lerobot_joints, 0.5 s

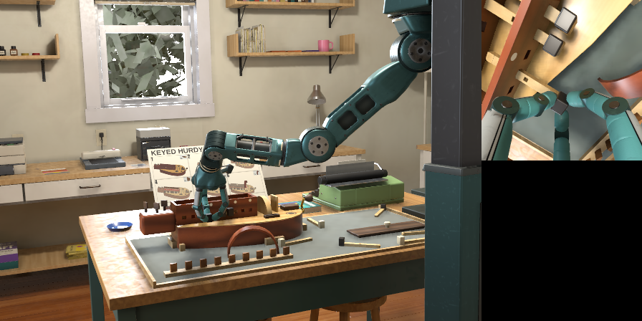R joints -60 42 57 -47 -79 -113, 462 434 117, 17 -4 -99, -98 11 -17, 15, tips 0 -16 151, 14 8 151, -14 8 151. Torso joints 683. Base. Camera -971 1074 503, 88 -46 -14, -47 -88 -3
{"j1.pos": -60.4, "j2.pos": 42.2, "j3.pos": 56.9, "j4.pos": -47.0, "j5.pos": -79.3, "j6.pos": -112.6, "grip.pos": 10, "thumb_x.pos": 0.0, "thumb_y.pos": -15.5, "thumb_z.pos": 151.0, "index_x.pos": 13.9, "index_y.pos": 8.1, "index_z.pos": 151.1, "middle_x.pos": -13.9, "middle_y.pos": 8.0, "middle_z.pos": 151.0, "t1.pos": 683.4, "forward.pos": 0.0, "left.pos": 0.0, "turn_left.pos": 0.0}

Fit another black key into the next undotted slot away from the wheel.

{"j1.pos": -58.0, "j2.pos": 44.5, "j3.pos": 52.3, "j4.pos": -46.6, "j5.pos": -75.8, "j6.pos": -112.6, "grip.pos": 0, "thumb_x.pos": 0.0, "thumb_y.pos": -1.6, "thumb_z.pos": 144.0, "index_x.pos": -7.0, "index_y.pos": -1.9, "index_z.pos": 138.7, "middle_x.pos": 6.6, "middle_y.pos": -1.4, "middle_z.pos": 139.1, "t1.pos": 683.3, "forward.pos": 0.0, "left.pos": 0.0, "turn_left.pos": 0.0}
